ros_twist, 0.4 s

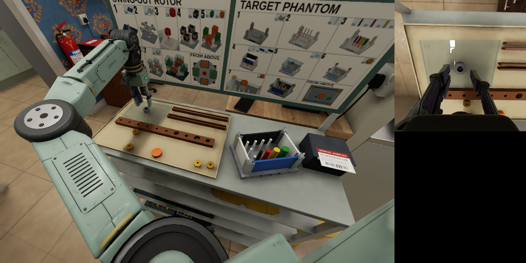R 852 -30 932, -1 0 -100, -64 -77 1, 44. Base. Head -23 47. Camera 230 -31 1347, 63 -27 -73, -39 -92 0

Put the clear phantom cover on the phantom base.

twist: {linear: {x: 0.001, y: 0.002, z: -0.016}, angular: {x: 0.00, y: 0.00, z: 0.00}}
gripper: {position: 0.044}
cmd_vel: {linear: {x: 0.000, y: 0.000}, angular: {z: 0.000}}
head: {pan: 0.00, tilt: 0.00}
